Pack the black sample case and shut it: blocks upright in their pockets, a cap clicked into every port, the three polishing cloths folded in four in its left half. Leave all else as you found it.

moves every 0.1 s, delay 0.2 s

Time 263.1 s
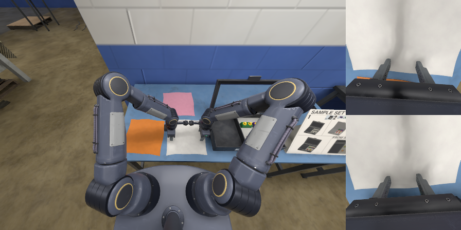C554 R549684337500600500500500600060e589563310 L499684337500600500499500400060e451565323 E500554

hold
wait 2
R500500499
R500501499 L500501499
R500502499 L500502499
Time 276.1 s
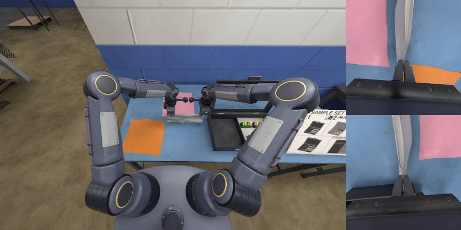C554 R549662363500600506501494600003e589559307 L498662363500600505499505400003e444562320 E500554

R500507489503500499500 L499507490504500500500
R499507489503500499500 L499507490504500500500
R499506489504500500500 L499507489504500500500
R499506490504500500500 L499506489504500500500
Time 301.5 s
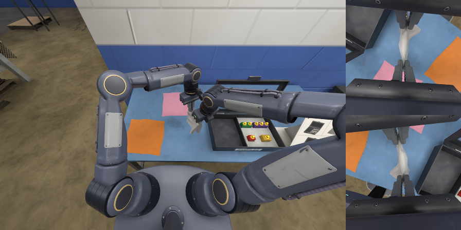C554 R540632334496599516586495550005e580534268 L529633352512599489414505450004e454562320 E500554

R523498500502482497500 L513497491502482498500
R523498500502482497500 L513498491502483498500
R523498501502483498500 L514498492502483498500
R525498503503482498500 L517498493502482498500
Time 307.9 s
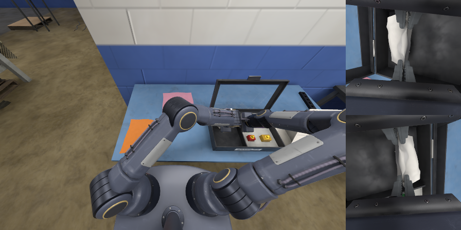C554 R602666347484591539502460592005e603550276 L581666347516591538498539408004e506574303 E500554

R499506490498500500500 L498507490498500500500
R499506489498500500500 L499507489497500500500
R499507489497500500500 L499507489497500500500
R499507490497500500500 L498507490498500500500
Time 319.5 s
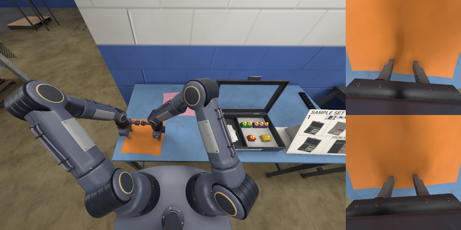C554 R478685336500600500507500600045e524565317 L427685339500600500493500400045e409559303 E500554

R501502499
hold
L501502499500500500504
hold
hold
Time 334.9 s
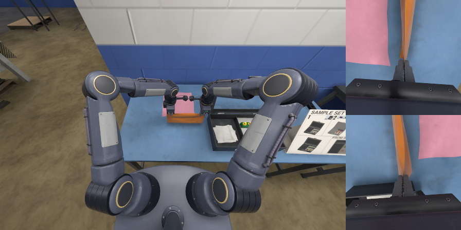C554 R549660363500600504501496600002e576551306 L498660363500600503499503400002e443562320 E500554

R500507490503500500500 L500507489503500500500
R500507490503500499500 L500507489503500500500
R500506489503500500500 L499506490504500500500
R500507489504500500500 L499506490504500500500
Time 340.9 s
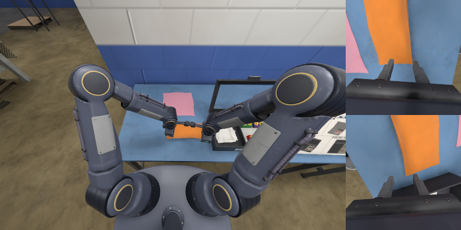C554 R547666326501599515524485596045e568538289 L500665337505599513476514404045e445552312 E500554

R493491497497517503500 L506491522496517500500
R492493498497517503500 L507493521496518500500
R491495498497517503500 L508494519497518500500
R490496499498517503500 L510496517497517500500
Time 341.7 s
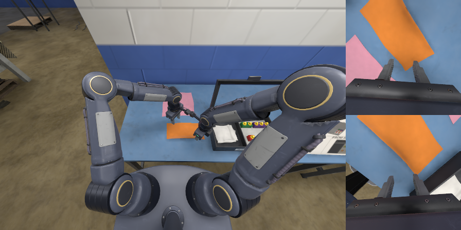C554 R539661326497600508569496572045e567537287 L507661354507600498431503427045e441566323 E500554

R488500500500517502500 L512501511498517501500
R488502501500517502500 L511502509498517500500
R488503502500517502500 L511502507499517500500
R488504503501517501500 L511504505499517500500
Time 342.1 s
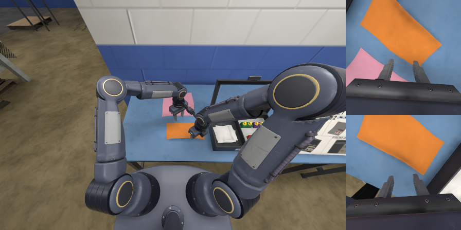C554 R534662326496600508587499549045e562536288 L513661360505600492413500451045e447573328 E500554

R488505503501517501500 L512505502499518500500
R488506503501517501500 L512506500499517500500
R489506504501517500500 L512506500499517499500
R488506504502517500500 L511507500499517499500
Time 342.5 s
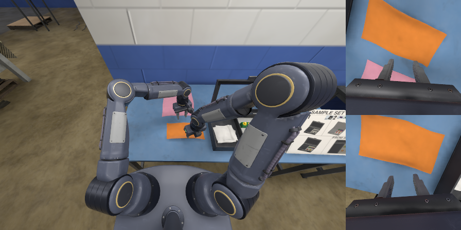C554 R529664328497599510596500527045e554537291 L518663361502599490404499472045e452579330 E500554

R489506503501515500500 L509506500500515500500
R491505502501512501500 L508504500500513500500
R494503502501509501500 L507503499500509500500
R496502501501506500500 L504502499500506500500
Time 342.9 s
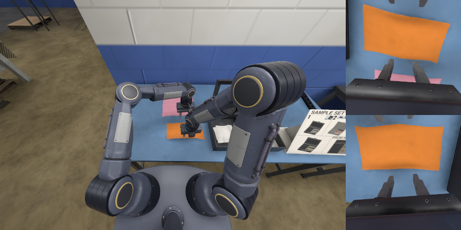C554 R525667330499599512600500505045e544538293 L522666361500599488400500495045e457583332 E500554

hold
R499500499500501500500
hold
R500499499
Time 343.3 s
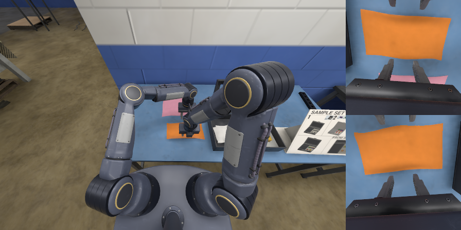C554 R524667330500599512600500499045e542539293 L524667361500599488400500501045e459584332 E500554

L500500499
R499502500 L500502498
R499505502 L499505497499500500500
R499509504501500500500 L499509496
R499513505502500500500 L499513495499501500500
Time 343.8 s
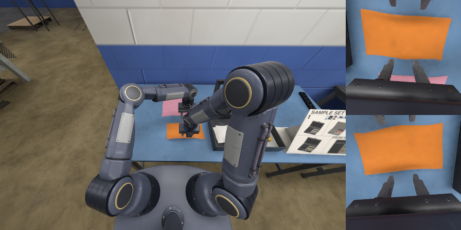C554 R523668330500599512600500499045e541539294 L524668361500599488400500501045e459585332 E500554

R499516506502501500500 L499516494499501500500
R498517507502501500500 L498518493498501500500
R499516505 L498516494
R499514503501500500500 L499514496
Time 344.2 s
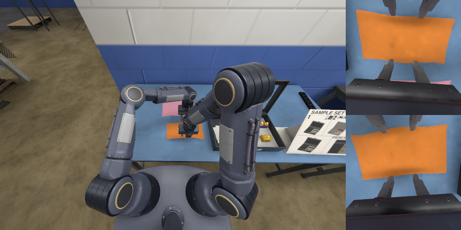C554 R523674333500599514600500498045e536544300 L523674359499599486400500502045e459588333 E500554

R500512502 L500512497
R500511500 L500511498e499511503
R500508499 L500508499e499511503
R499506500 L500506499e500506501
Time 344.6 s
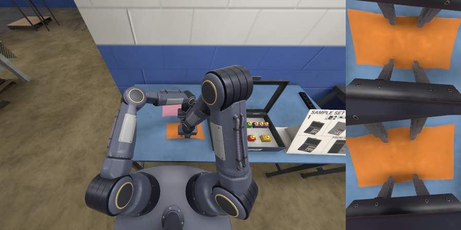C554 R523681335500599515600500498045e531548304 L523681358499599485400500502045e459592334 E500554

R500505499 L500504499e501502500
R500503499 L500503498
hold
hold
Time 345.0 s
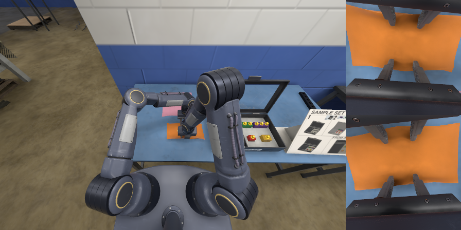C554 R523683335500599515600500498045e530550305 L523683358499599485400500502045e459593335 E500554

hold
R500500499
R500501499 L500501499
R500502500 L500502499
R500502500 L500503499
L500503499
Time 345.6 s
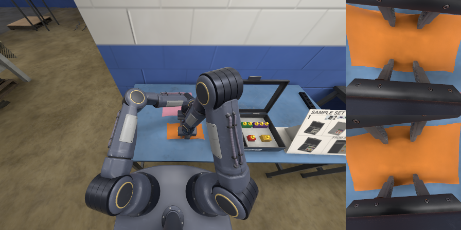C554 R523684335500599515600500498045e530550306 L523684357499599485400500502045e459594335 E500554

R500502499 L499503498
L499503498499500500500
hold
R500501499500500499493 L500503499500500500493
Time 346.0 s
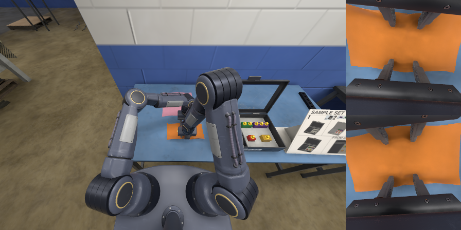C554 R523684336500599516600501498045e530551307 L523684358500599485400500502045e459594335 E500554

L500503499500500500500
R500502499
R500502499500500500504 L499502498500500500504
L499502498
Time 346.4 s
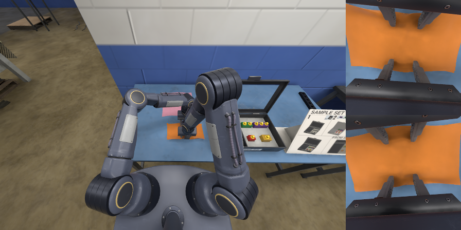C554 R523684336500599515600500498045e530551306 L523684358500599485400500502040e459594335 E500554

hold
R500501499500500500496 L499503498499500500496
hold
R500501499500500500495
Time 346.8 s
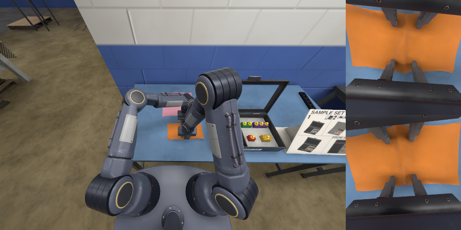C554 R523684335500599515600500498039e530551307 L523684358500599485400500502039e459594335 E500554

L500502499
R500502499
L500503498
R500501499501500500495 L499503498500500500495
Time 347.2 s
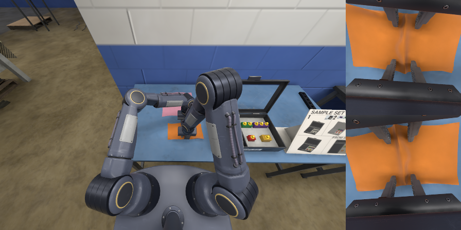C554 R523684335500599515600500498034e530551307 L523684358500599484400500502034e459594335 E500554

hold
R500502499
L499502499
R500502499500500500494 L499502499500500501494
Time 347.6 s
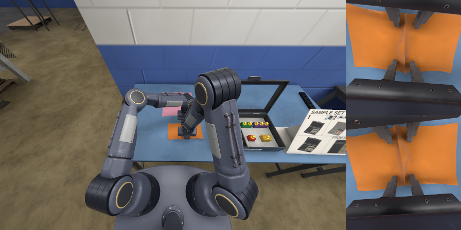C554 R523684336500599516600500498030e529551306 L523684358500599484400500502030e459594335 E500554

hold
R501501499 L500503498500500500500
hold
R500502499500500500495 L499503498500500500495
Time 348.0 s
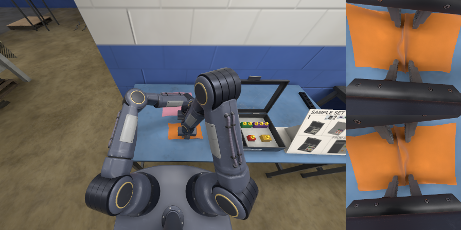C554 R523684336500599516600500498024e529551306 L523684358500599485400500502024e459594335 E500554

L500502498
hold
hold
R500501499500500500494 L499503499500500500495
hold
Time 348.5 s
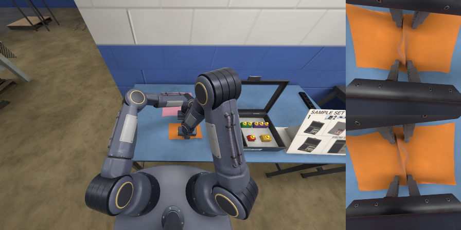C554 R523684336500599516600501498020e529551306 L523684358500599485400500502019e459594335 E500554

R500502499
L499502499
R500502499500500499495 L499502499499500500495
hold
hold
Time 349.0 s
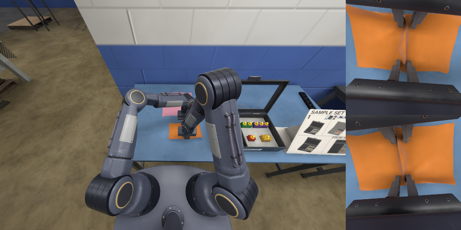C554 R523684336500599516600500498012e529551306 L523684358500599485400500502010e459594335 E500554

L500503498
R501501498499500500495 L500503498500500501497
hold
R501503499500500500503
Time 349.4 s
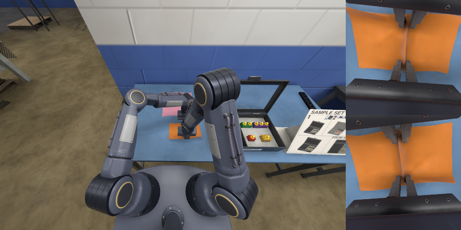C554 R523684336500599516600500498005e530550306 L523684358500599484400500502005e460594335 E500554

L499502499
R501502498500500500495
hold
L500503499
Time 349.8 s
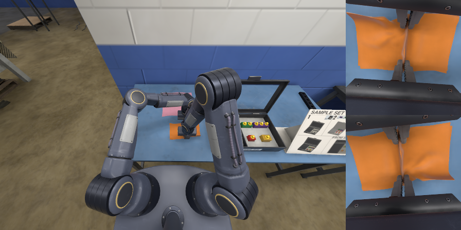C554 R523684336500599516600500498006e529551306 L523684358499599484400500502005e460594335 E500554

R500502498
hold
hold
L499502499
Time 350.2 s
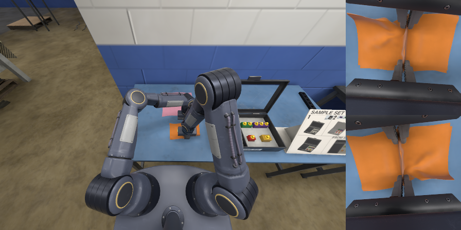C554 R523684336500599516600500498004e529551306 L523684358499599484400500502005e460594335 E500554

hold
L500503499
hold
hold
hold
hold
hold
hold
hold
L500502499
hold
hold
L499503499
hold
hold
hold
hold
hold
hold
hold
L500502499
hold
L500503499
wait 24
R500501498 L499501499
R500500498 L499500499
R500498498 L500498499
R500495498 L500495499
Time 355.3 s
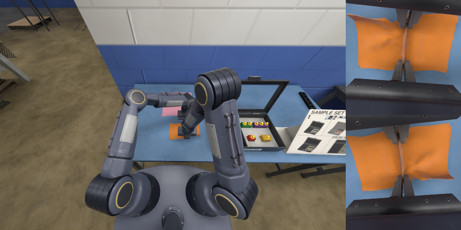C554 R523684336500599516600500498004e529550306 L523684357499599484400500502005e459594335 E500554

R500492498 L500492499
R500490499 L500489499
R500488499 L500487499
R500486499 L500485499
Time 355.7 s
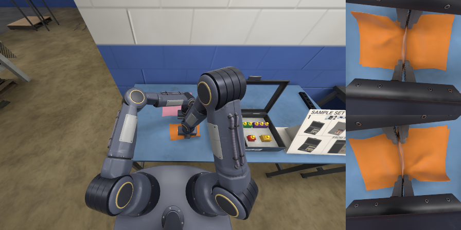C554 R523681335500599516600500498002e531548304 L523681357499599484400500502005e459592334 E500554

R500483499 L500483499
R500481499 L500481499
R500480499 L500480499
R500480499 L499480499
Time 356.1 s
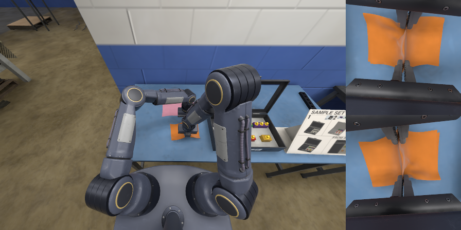C554 R523674335500599516600500498002e536543299 L523674357499599484400500502005e458588333 E500554

R500479499 L500479500
R499479499 L500479499
R499479499 L500478499
R500479498 L499479499
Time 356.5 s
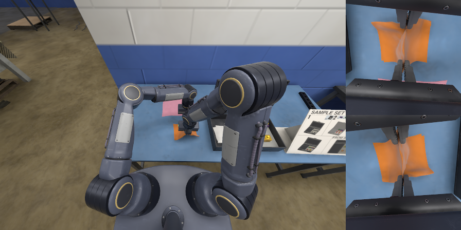C554 R523665335500599516600500498002e541538292 L523665357499599484400500502005e457583332 E500554

R500479499 L499479500
R500480499 L500480499
R500482499 L500482499
R499485499 L500485499
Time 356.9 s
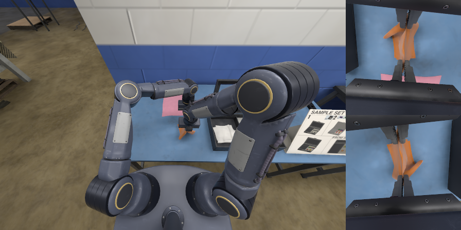C554 R523656335500599516600500498002e547535286 L523656357499599484400500502005e457579330 E500554

R499489499 L500489499
R500493499 L500493500
R500496499 L499496500
L499498499
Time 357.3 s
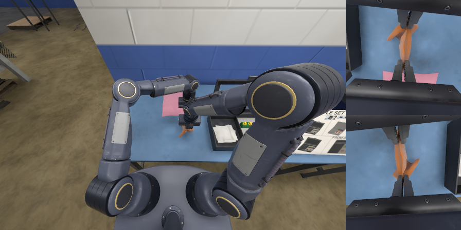C554 R523651335500599516600500498002e550533283 L523651357499599484400500502005e457576329 E500554

hold
hold
hold
hold
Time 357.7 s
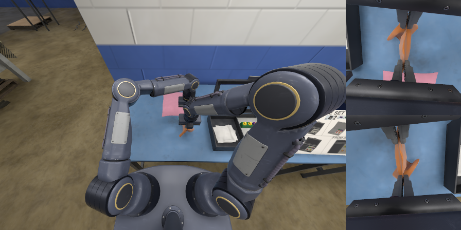C554 R523651335500599516600500498002e550533283 L523651357499599484400500502005e457576329 E500554

hold
hold
hold
hold
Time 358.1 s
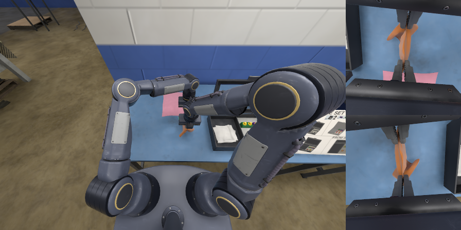C554 R523651335500599516600500498002e550533283 L523651357499599484400500502005e457576329 E500554

hold
hold
hold
hold
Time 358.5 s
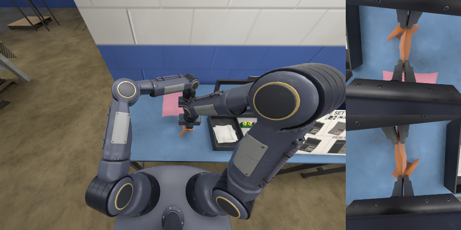C554 R523651335500599516600500498002e550533283 L523651357499599484400500502005e457576329 E500554

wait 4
R500496499 L500496499
R500492499 L500492499
R500487498 L500486499
R500482498500499500500 L500482499501499499500
R503479498500496500500 L501479498501496499500e497494498
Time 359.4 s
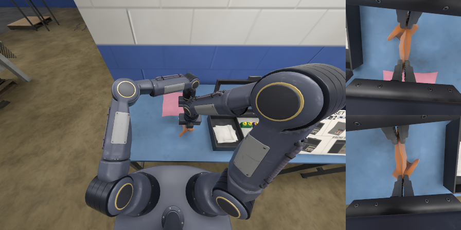C554 R523649335500599516600500498002e551533281 L523649357499599484400499502005e457575328 E500554

R506480497500493499500 L501480497500494500500
R511483497500490499500 L502483497500490499500
R514486497500487499500 L503485496500487499500
R516487496500484498500 L504487495500484499500
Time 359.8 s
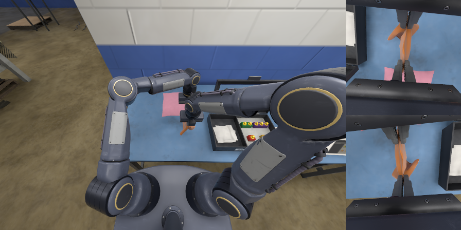C554 R525641335499599516600500505002e558531275 L524641357501599485400500495005e455572327 E500554

R516489496500483498500 L505489494500483499500
R518490497500483498500 L505490493501483498500
R519492497500483498500 L506491492501483498500
R519493497501483498500 L507493493501483498500
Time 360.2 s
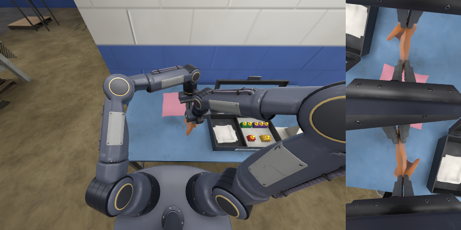C554 R532636334498599516596498529002e567531270 L526636355507599486404502471005e454567324 E500554

R521495498501483498500 L509495493501483498500
R522496499501483498500 L510496493501482498500
R522498499501483498500 L511497492501483499500
R522498500502483498500 L511498492502483499500
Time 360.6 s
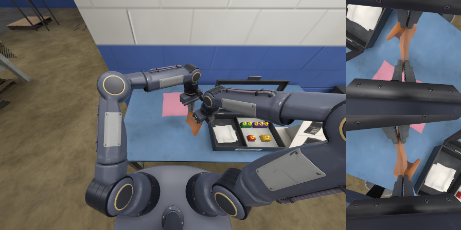C554 R541633334496599516585495552002e573531265 L529633352513599490415506448005e453563322 E500554

R523498500502483498500 L512498492502483498500
R524498501502482498500 L514498492502483498500
R524498502502483498500 L515498493502483498500
R525498503503483497500 L517499493503483498500
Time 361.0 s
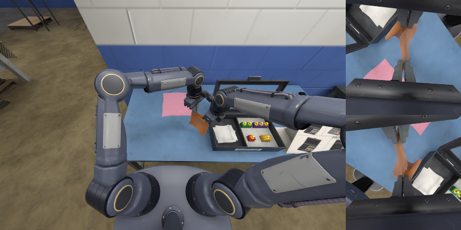C554 R551633334494598517568491572002e576532261 L535633349517598496432509427005e455559319 E500554

R526499504503483497500 L518499494504483498500
R528499506503483498500 L521498494504483498500
R529499507504483498500 L522498494504484498500
R528499507504484498500 L523499495504484498500
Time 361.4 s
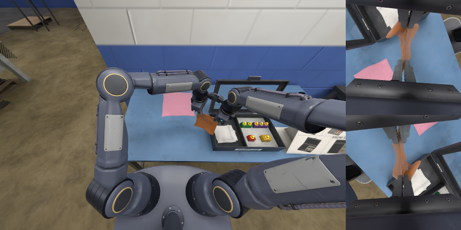C554 R562632336492598519547487587002e578532260 L543632347520598505453514413005e462556315 E500554

R527499507504485498500 L523500496504484499500
R526500508504486498500 L523500498504486499500e524503494
R527500509505487498500 L524500500504489499500
R526500510505490499500 L524500504505491499500
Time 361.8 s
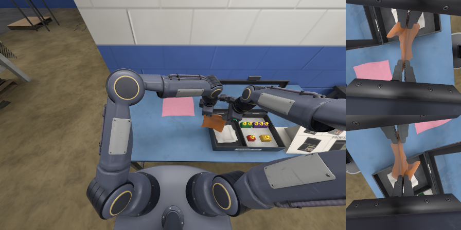C554 R575632340489597523525480595002e579533261 L553632345519597515476520405005e472555311 E500554

R525500511505492499500 L524500505505492499500
R525500512505493499500 L524501506505493499500
R525500512506493499500 L524501507506494499500
R524502512506494499500 L523502507506494499500
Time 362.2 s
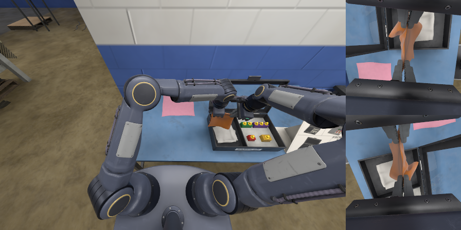C554 R586633345487595528511474596002e579534265 L564632347518595524489526404005e483558309 E500554

R523504511506495499500 L522504507506495499500
R519506510507496499500 L518507507507496500500
R516509509508497499500 L516509507508497500500
R513512507507499499500 L512512506507499500500
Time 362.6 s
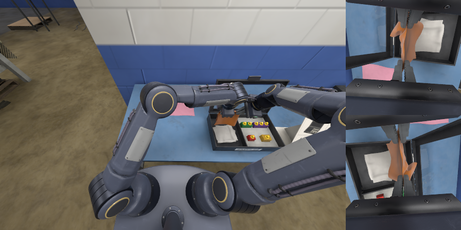C554 R597634350485593535503466594002e581535270 L575634351516593534497535406005e494562306 E500554

R509514506507500499500 L509514506507500500500
R506515504505500500500 L505516505506500499500
R503514502504500500500 L502515503504500499500
R501513502 L500514502502500500500
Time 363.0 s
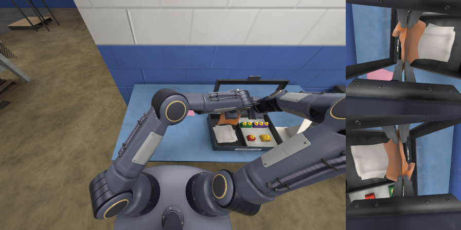C554 R602641354485588544501456590002e585538274 L580641354516588544499545411005e500566304 E500554

R500511501 L499511501501500500500
R499508500501500500500 L499508500501500500500
R499504500 L499505499
R499501499
